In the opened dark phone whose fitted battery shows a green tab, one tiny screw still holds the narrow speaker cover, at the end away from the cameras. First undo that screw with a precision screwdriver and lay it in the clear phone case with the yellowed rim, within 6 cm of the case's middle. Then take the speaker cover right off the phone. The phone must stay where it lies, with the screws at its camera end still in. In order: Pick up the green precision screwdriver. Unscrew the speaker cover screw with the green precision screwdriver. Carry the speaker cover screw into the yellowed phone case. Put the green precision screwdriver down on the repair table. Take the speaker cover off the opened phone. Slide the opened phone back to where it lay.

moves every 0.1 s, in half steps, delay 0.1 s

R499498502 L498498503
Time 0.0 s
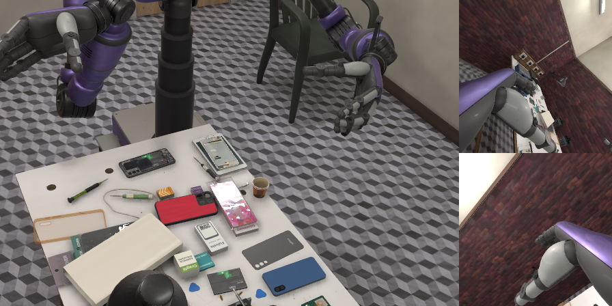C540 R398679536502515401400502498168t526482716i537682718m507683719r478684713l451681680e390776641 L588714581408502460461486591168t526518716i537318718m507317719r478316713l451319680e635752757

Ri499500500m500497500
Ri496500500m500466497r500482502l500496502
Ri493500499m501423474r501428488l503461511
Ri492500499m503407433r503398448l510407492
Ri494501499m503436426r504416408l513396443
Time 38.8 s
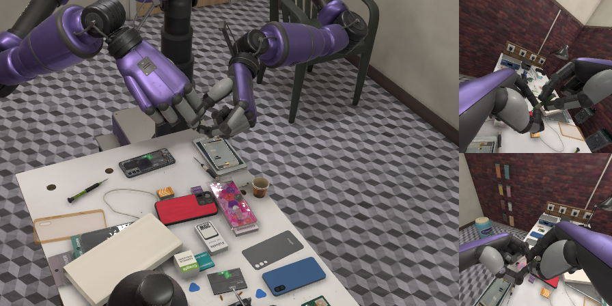C540 R493718548542588524555497416000t526566718i542592719m511592719r483572599l462572590e348723596 L497731549427547450444500583000t528439696i532405698m512421609r482425598l461427589e620719694

Lt500497499i501503499
Rr499502499 Lt500501500i500501500l500500501
Lt500502500i500499500l500500501
Lt500503500i499497499l501500500
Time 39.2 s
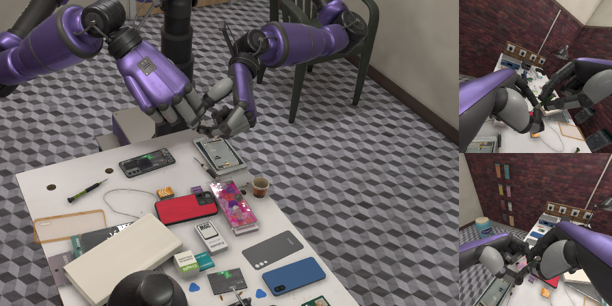C540 R493718548542588524555497416000t526567718i542592719m510592718r482574598l461573589e348723596 L497731549427547450444500583000t528440696i532405699m512421609r482425598l461427590e620719694

Lt500504500i500496499l501500500
Rt501508498i499497499m500498499 Lt501507500i499489500m500501503r500501503l501501503
Li499488500m500503512r501506506l502505505
Lt501502500i499492500m499502515r500503510l501502505
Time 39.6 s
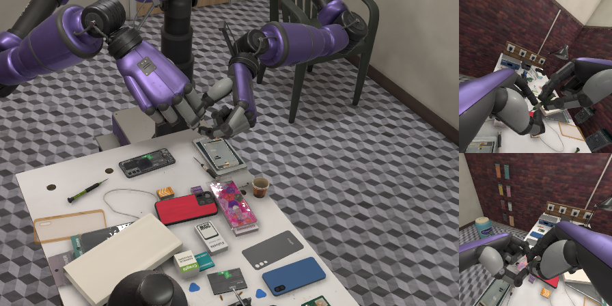C540 R493718548542588524555497416000t527568717i542592719m511592718r482575598l461573589e348723597 L497731549427547450444500583012t529446696i530393698m512423614r483427601l461429592e620719694

Lm499502512r500501506l502504506
Lm500500504r500501504l501501509
Lt500499500m500500504r500500504
Lm500499504r500500504l501499505
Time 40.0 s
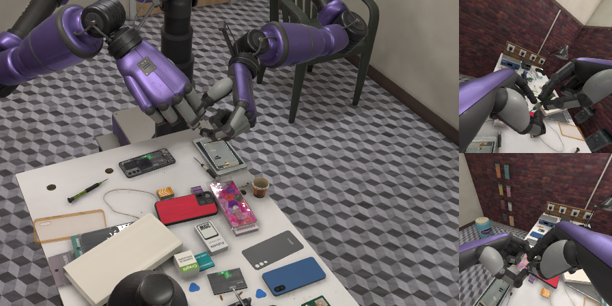C540 R493718548542588524555497416000t527568717i542592719m511592718r482575598l461573589e348723597 L497731549427547450444500583012t529446696i530390698m511425625r483430608l462432601e620719694

Lr500500504
Lm500499503r500500504
Lr500500504
hold
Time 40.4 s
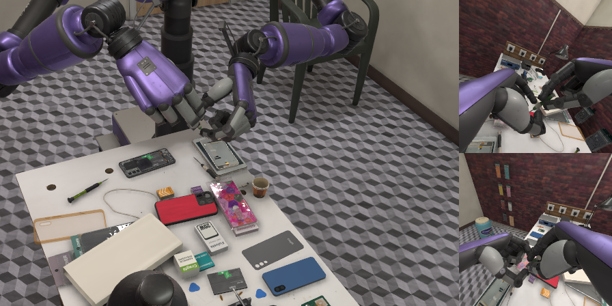C540 R493718548542588524555497416000t527568717i542592719m511592718r482575598l461573589e348723597 L497731549427547450444500583012t529446696i530390698m511424629r483430614l463432604e620719694

hold
L507492508
L515486514
L523482520
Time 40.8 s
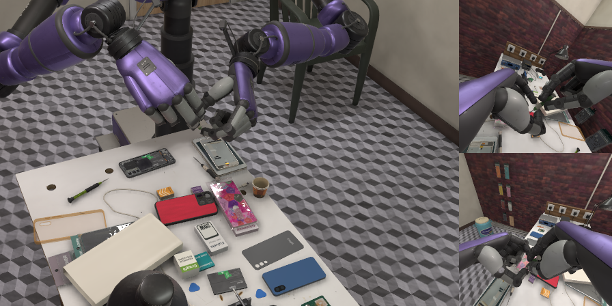C540 R493718548542588524555497416000t527568717i542592719m511592718r482575598l461573589e348723597 L499730550427547450444500583012t529446696i530390698m511424630r483430616l463431604e620719694

L528480523e531482516
L532478524e535476516
L530476523
L524482518
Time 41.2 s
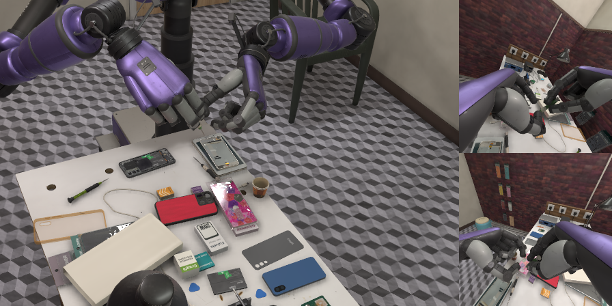C540 R493718548542588524555497416000t527568717i542592719m511592718r482575598l461573589e348723597 L506726555427546450443500582012t529446696i530390698m511424630r483430616l463431604e628715699

L513488512
L505494506
L499496504
hold
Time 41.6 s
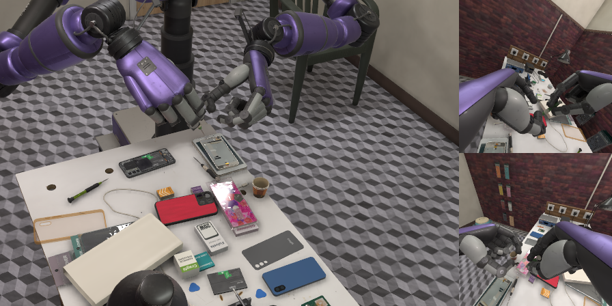C540 R493718548542588524555497416000t527568717i542592719m511592718r482575598l461573589e348723597 L508724556427547450444500583012t529446696i530390698m511424630r483430616l463431604e631714701

hold
R494502508499506504500 L504504508499500492500
R488506513498510506500 L510508513499498482500
R483508520496514509500t500508498i499496499m500497499 L514510518500496473500e506470489
R479512524495518514500t500509497 L517512520500494467500e505462484
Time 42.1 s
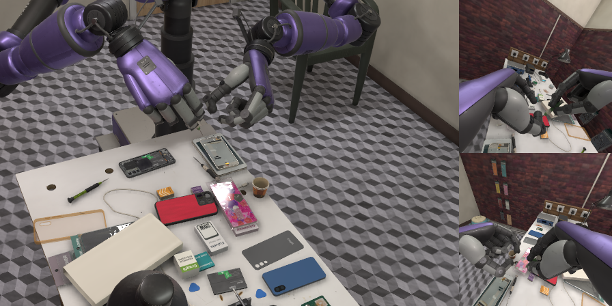C540 R492719549541589521550498413000t527568717i542592719m511592718r482575598l461573589e346723597 L510726558432553449443506582012t529446696i530390698m511424630r483430616l463431604e632711700

R479516524496520515500t500510497i499495498m500496498 L519516522499494464500e503462482
R481516526498518516500 L522520521502494464500
R479514524498516516500i498494498m500495498 L520520520502496464500
R479514524498518516500 L517520520502496464500
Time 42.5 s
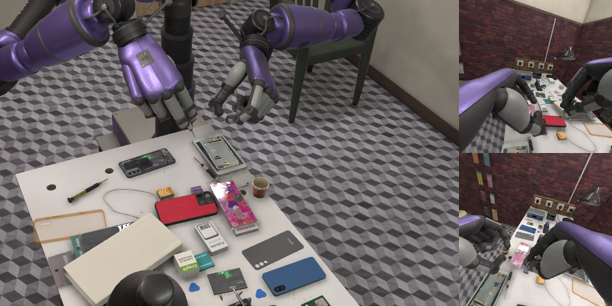C540 R487723554535593512535499407000t527569717i542592719m511592719r482575598l461573589e347721596 L516731562450567445442521579012t529446696i530390698m511424630r483430616l463431604e632704697

R481516526498518516500 L517520520502494464500e491468476
R482516524498516516500 L517520520502494464500e488466473
R480516523498516516500 L518520519503494462500
R480516523498518519500e534482475 L520520520503494462500
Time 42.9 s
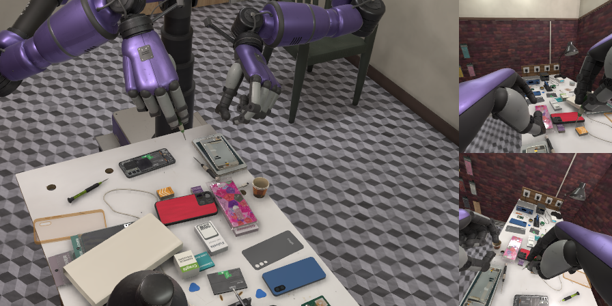C540 R482727558527596504521498402000t527569717i541592719m511592719r482575598l461573589e350721594 L522736566473578443446537576012t529446696i530390698m511424630r483430616l463431604e630698692

R481516526498518519500e530464470 L519522522503494462500
R482514524498518516500e530460470 L517524520502494464500
R480516523500518517500e530466470 L516526519502494464500
R480516523500516517500e536468472 L515526516502494464500
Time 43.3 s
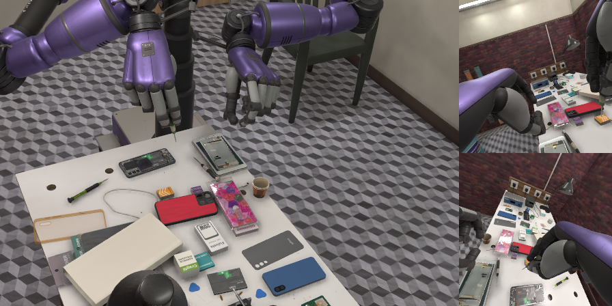C540 R477731562518598498507497400000t527569717i541592719m511592719r482575598l461573589e353715590 L528741570494581442454549574012t529446696i530390698m511424630r483430616l463431604e627695688

R487512520499514514500e526450469 L512526511503494470500
R491512518500512513500e513424465 L505526506504496475500
R489512514502510511500e508410466 L505526504502496477500
R491514516503510510500e513410470 L496534495502496481500
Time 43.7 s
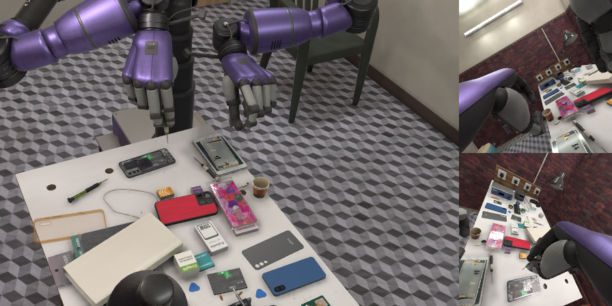C540 R474734566509599494495494400000t527569717i541592719m511592719r482575598l461573589e356704584 L532747572514580442463558572012t529446696i530390698m511424630r483430616l463431604e621692683

R494518518503510510500e519414472 L483544482501498488500
R496520519503510510500e529414474 L478546473502498491500
R501524518503508510500e534438478 L474548471
R510530517502506507500e539476484 L470550467
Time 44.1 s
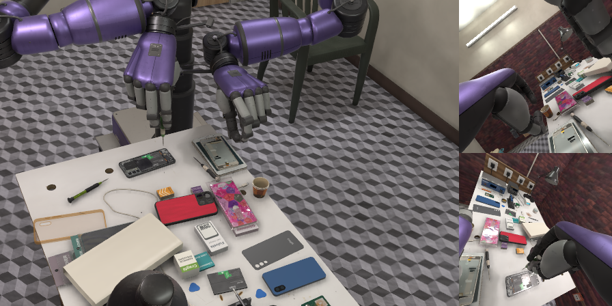C540 R472740569501600492485492401000t527569717i541592719m511592719r482575598l461573589e361682577 L530757568525579444468562572012t529446696i530390698m511424630r483430616l463431604e609696677

R520534517e538494489 L470546467
R519530514e527486490 L476538472497502500500
R514516511e516480492 L483522482
R505504506 L491508496
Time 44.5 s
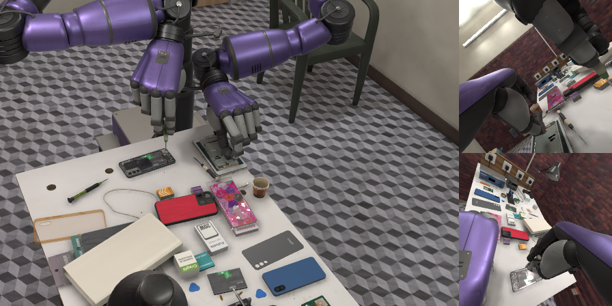C540 R475747572499600492484492402000t527569717i541592719m511592719r482575598l461573589e367680575 L525767561526579444468562572012t529446696i530390698m511424630r483430616l463431604e603701675

hold
Rt500508497i499495498
Rt500506498i499496499m500497499
R499500504500496500500
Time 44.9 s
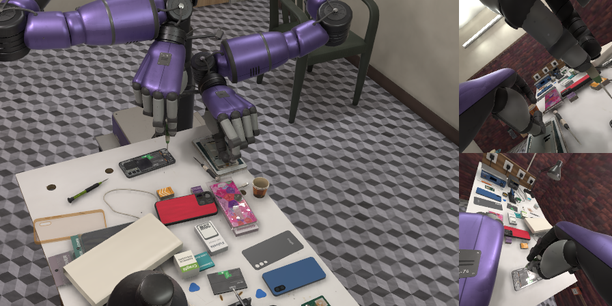C540 R476747572499600493484493402000t527569717i541592719m511592719r482575598l461573589e368678575 L524768560525578443469562572012t529446696i530390698m511424630r483430616l463431604e602702675

R499506504500488500500e486492502
R501516506501482498500t500507498e476480505
R502522507503476500500e465480507
R501520508501474498500t500508497m500496498e463490510
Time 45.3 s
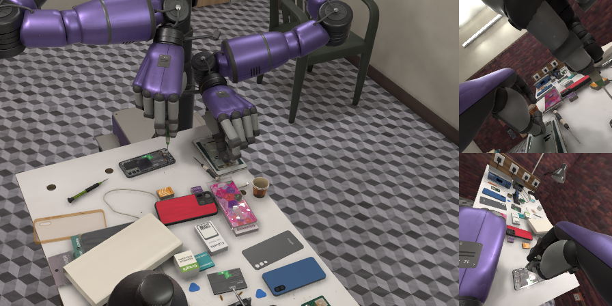C540 R476750573499600493492493401000t527569717i541592720m511592719r482575598l461573589e364675575 L524768560525578443469562572012t529446696i530390698m511424630r483430616l463431604e602702675

R500514507501480498500t500510497i499495498e468504509
R498510506501488498500m500495498e478508506
R500502503
hold
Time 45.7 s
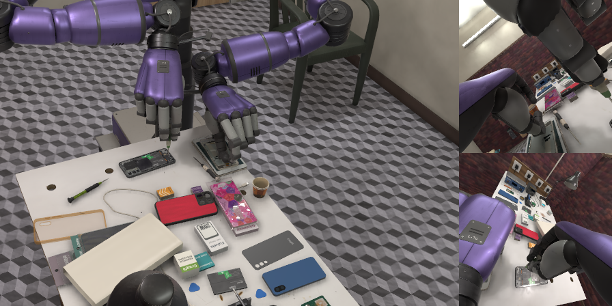C540 R476753574499600494507494400000t527569717i542591719m511592719r482575598l461573589e358674577 L524768560525578443469562572012t529446696i530390698m511424630r483430616l463431604e602702675

Rt500508497m500496498
Rt499507498i499497499m500497499
R499500502
R500502500
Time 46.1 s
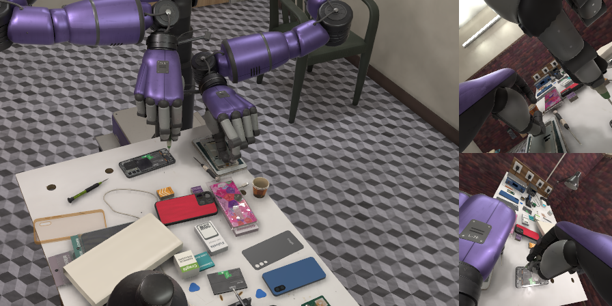C540 R476754574500600494507494400000t527568717i542591719m511592719r482575598l461573589e357674577 L524768560525578443469562572012t529446696i530390698m511424630r483430616l463431604e602702675

R500502500
R499502502
R499502502
R499502502
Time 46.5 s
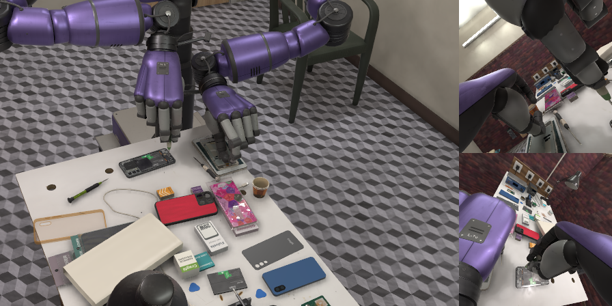C540 R476755573500600494507494400000t527569717i542592719m511592719r482575598l461573589e357674577 L524768560525578443469562572012t529446696i530390698m511424630r483430616l463431604e602702675

R499502502
R500504503
hold
R500502503
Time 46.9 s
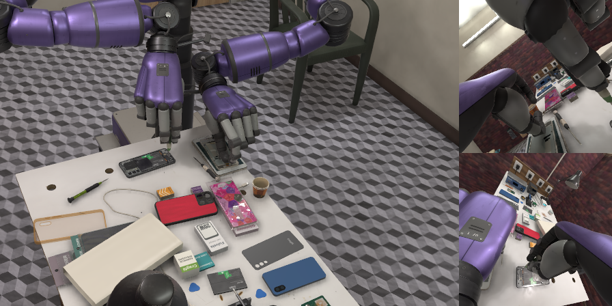C540 R476756573500600494507494400000t527569717i542592719m511592719r482575598l461573589e357675577 L524768560525578443469562572012t529446696i530390698m511424630r483430616l463431604e602702675

R499502502
R499504502 L499498502
hold
R500502503
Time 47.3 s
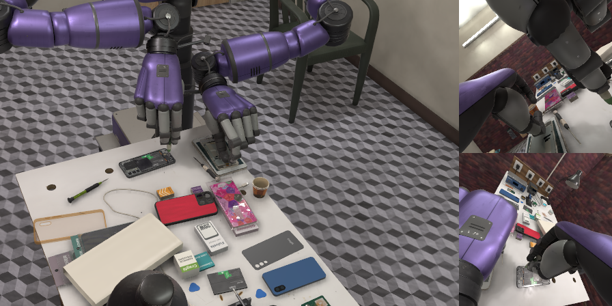C540 R476757573500600494507494400000t527569717i542592719m511592719r482575598l461573589e357675577 L524768560525578443469562572012t529446696i530390698m511424630r483430616l463431604e602702675

R499502504
hold
hold
hold
R499494502
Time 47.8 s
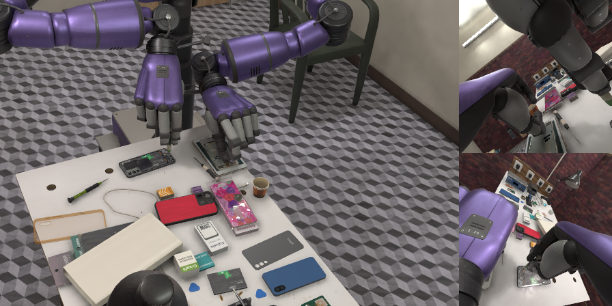C540 R476757573500600494507494400000t527569717i542592719m511592719r482575598l461573589e357676578 L524768560525578443469562572012t529446696i530390698m511424630r483430616l463431604e602702675

R499490502
R498490499
hold
R498500499
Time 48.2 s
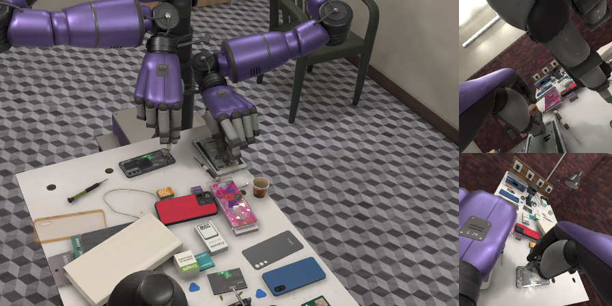C540 R476756573500600494507494400000t527569717i542592719m511592719r482575598l461573589e357675578 L524768560525578443469562572012t529446696i530390698m511424630r483430616l463431604e602702675

R498502499
R499504502
R500504503
hold
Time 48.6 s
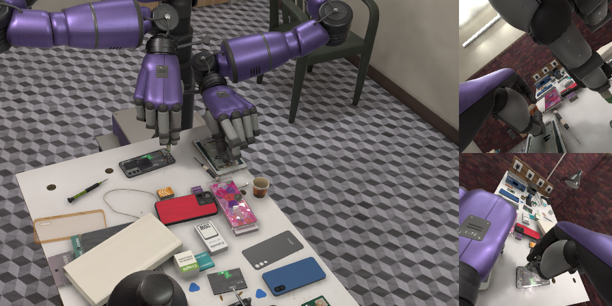C540 R476757573500600494507494400000t527569717i542592719m511592719r482575598l461573589e357676578 L524768560525578443469562572012t529446696i530390698m511424630r483430616l463431604e602702675

hold
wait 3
R498500503
hold
hold
